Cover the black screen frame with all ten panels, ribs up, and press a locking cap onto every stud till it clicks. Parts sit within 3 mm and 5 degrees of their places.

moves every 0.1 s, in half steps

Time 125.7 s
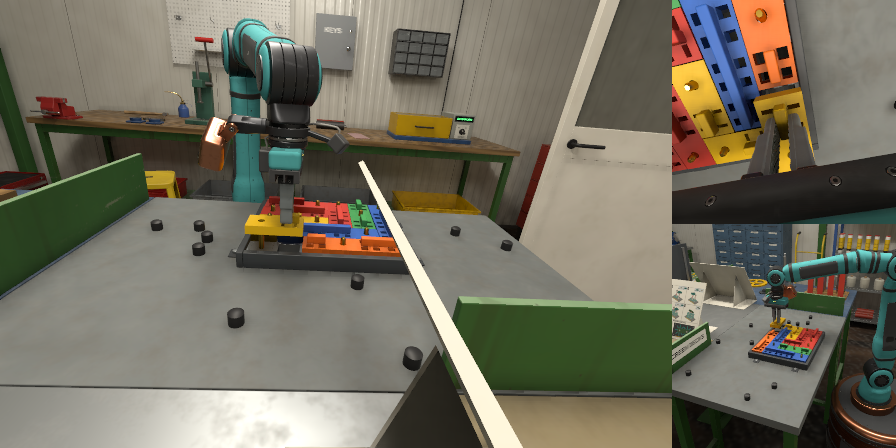C523 R483554380500600500505500400011

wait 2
R500498503500502500500
R500502503
R497512502
R496520501
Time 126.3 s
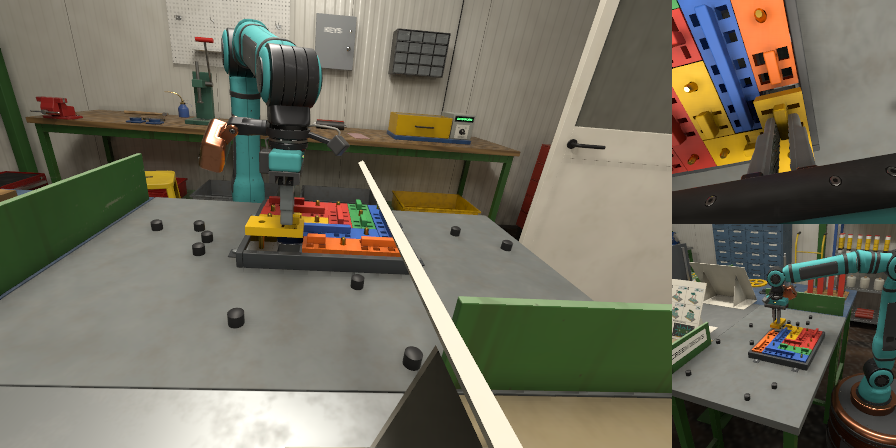C523 R483555381500600500505500400011

R496526501
R496526501
R498526501
R500524503
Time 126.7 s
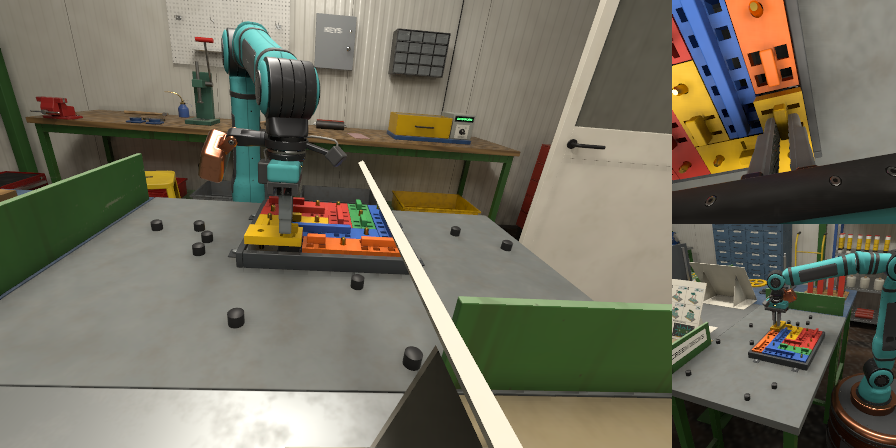C523 R483559380500600500504500400011

R501522502
R501522502
R501520502
R500516503
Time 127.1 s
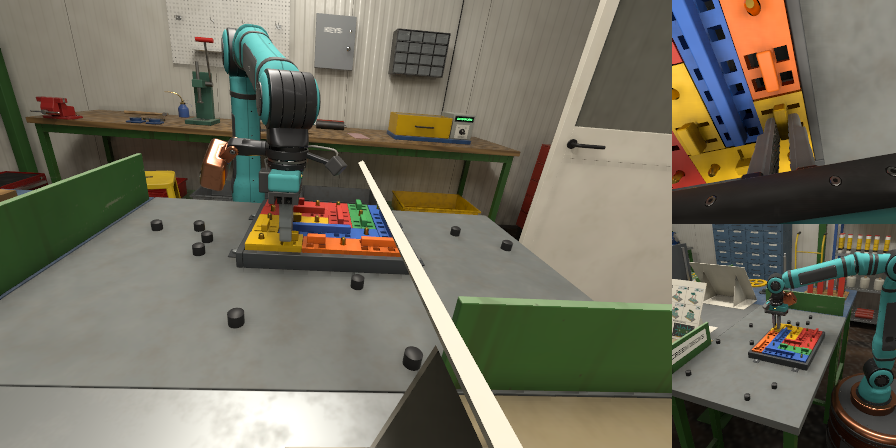C523 R483563380500600500504500400011

R500508503
hold
hold
R500500503500500500518
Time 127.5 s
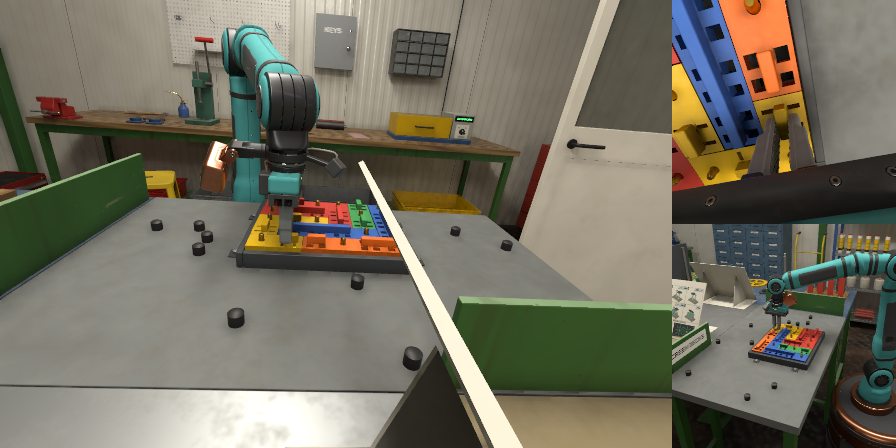C523 R483564380500600500504500400012

hold
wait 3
R500498500
hold
hold
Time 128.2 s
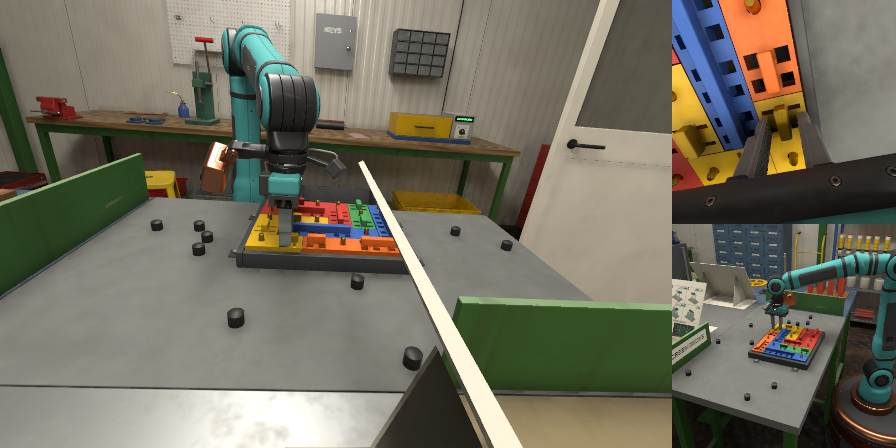C523 R483564381500600500504500400029

hold
hold
R498498501
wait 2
R498480501
R506462498500500500508
R538446481
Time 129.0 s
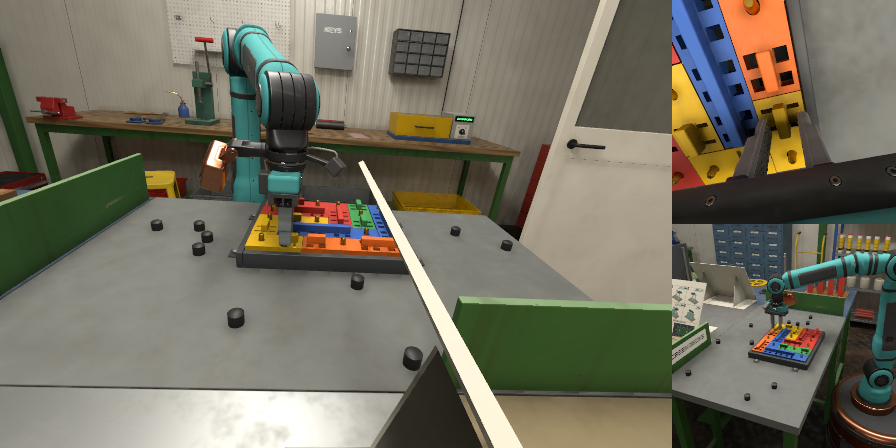C523 R483562380500600500504500400031

R578444457
R617460434
R642480421
R648508419
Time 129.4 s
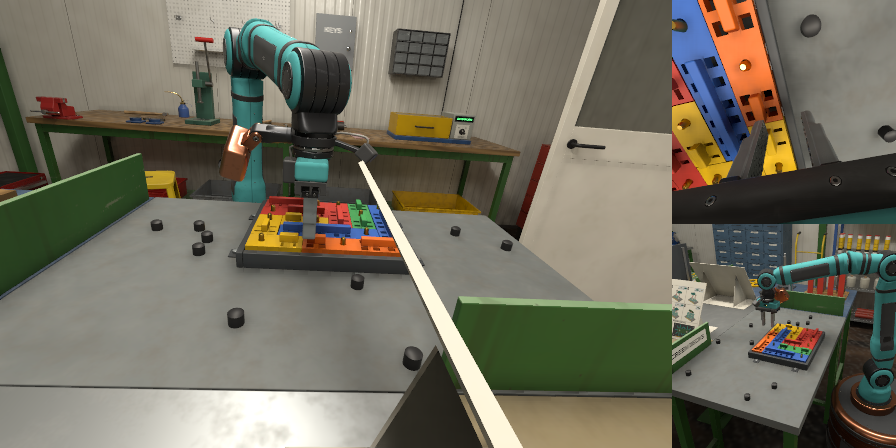C523 R497556372500600500504500400037

R640530425
R601546445
R561552469
R525540487
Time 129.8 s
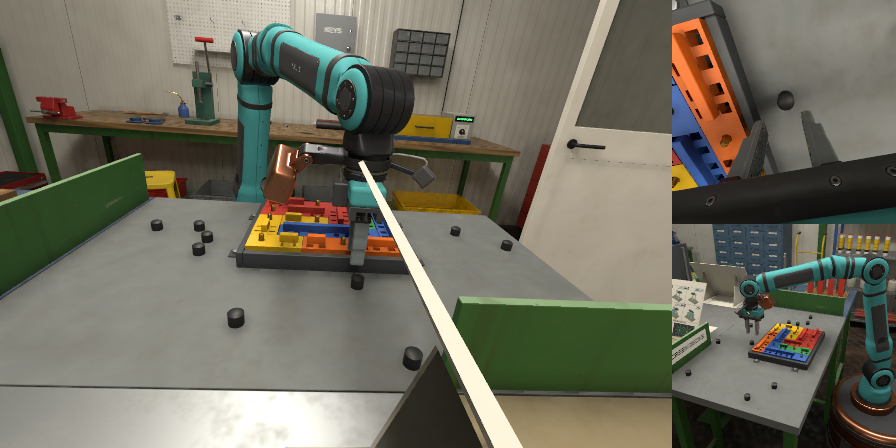C523 R514561362499600500504501400037

hold
hold
hold
hold
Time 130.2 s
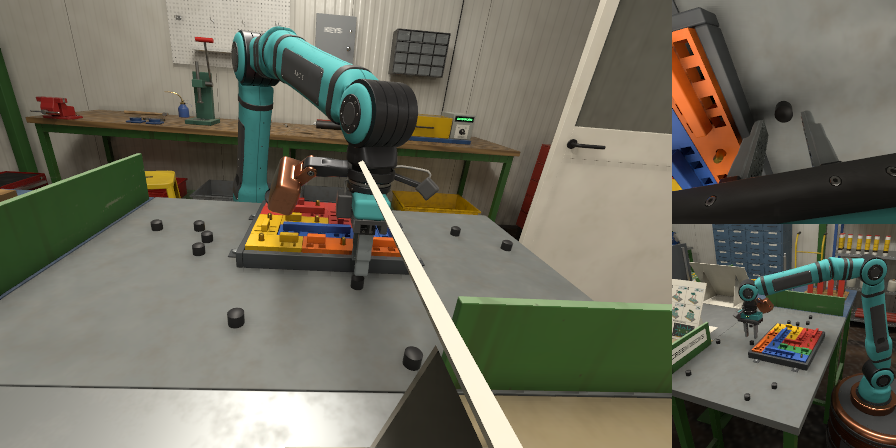C523 R515564362500600500504500400037

hold
R498512501
R500526503
R500540503
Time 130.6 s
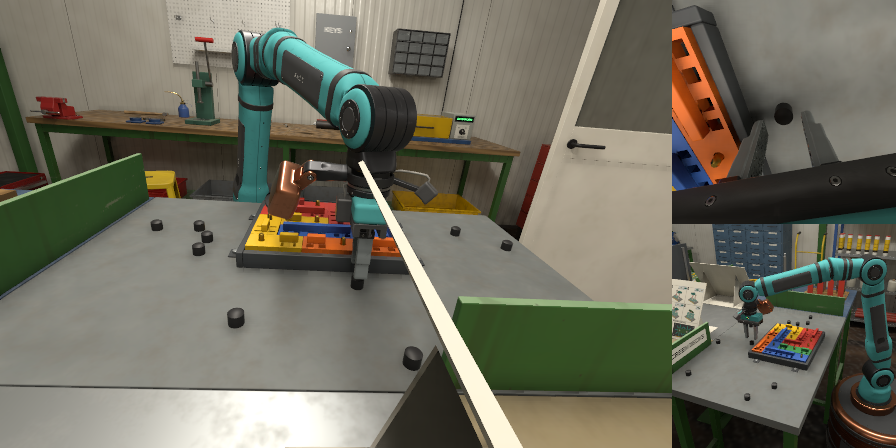C523 R515567362500600500504500400037

R501546502
R498540501
R498530501
R498516501
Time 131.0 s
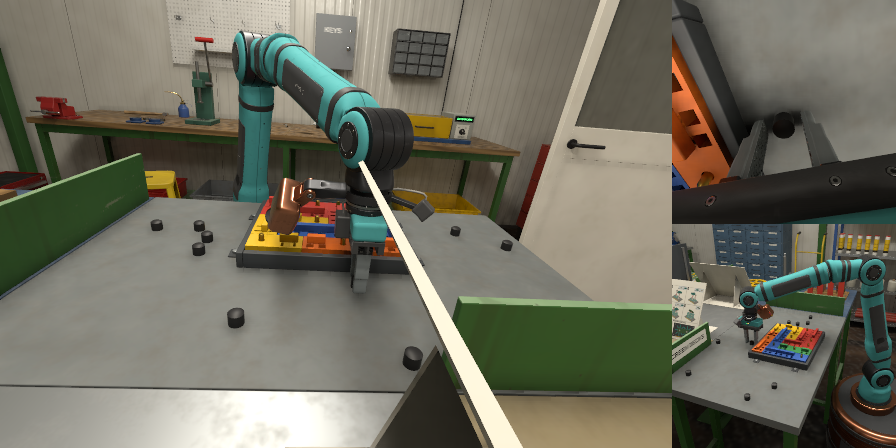C523 R515573362500600500504500400037

hold
hold
R498498501500500500463
hold
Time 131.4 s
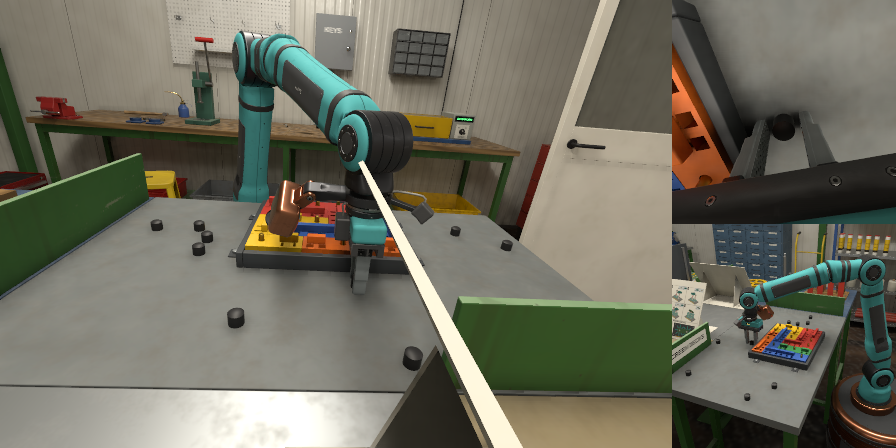C523 R516573362500600500504500400023

hold
hold
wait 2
R498478501
R498454504
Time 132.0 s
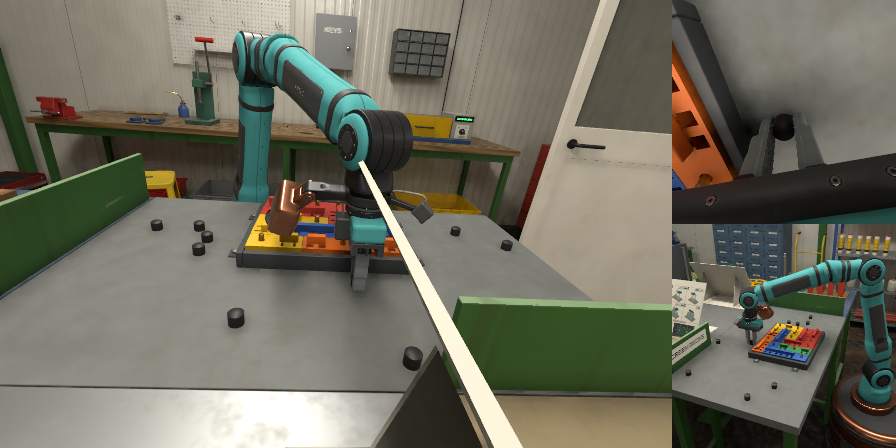C523 R515572362500600500504500400021

R494412516
R489384537
R475396579
R464428612
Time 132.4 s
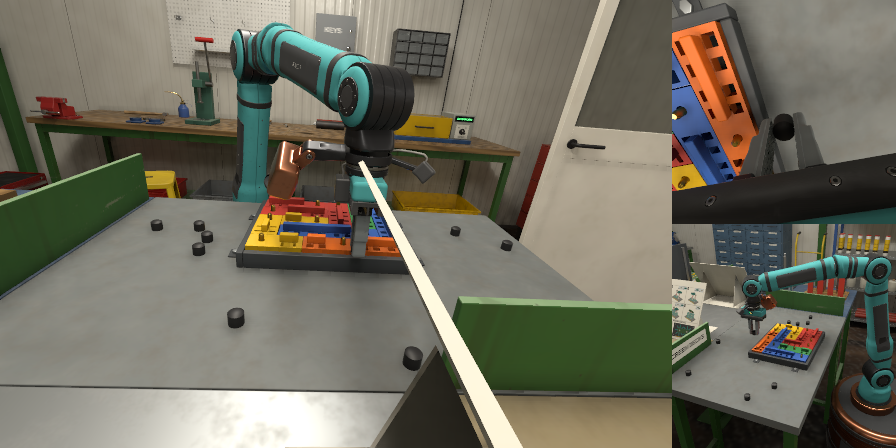C523 R514558368500600500504500400021

R462476613
R469504588500500500500
R481516553
hold
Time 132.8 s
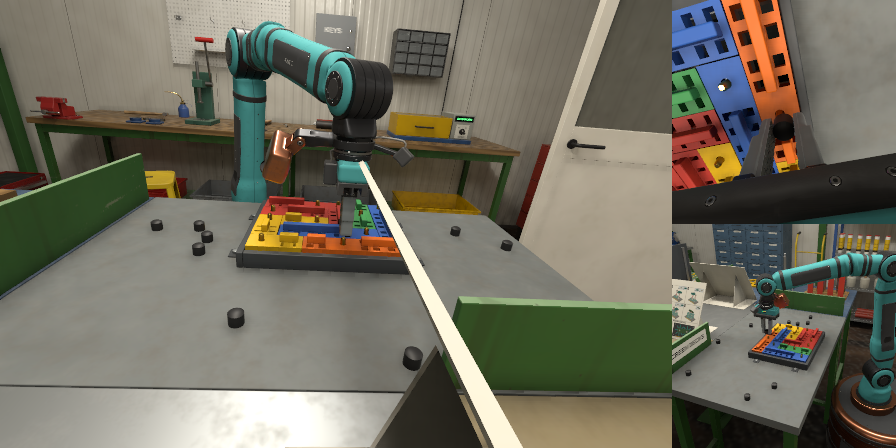C523 R509558381500600500504500400021

hold
hold
hold
hold
R500506503
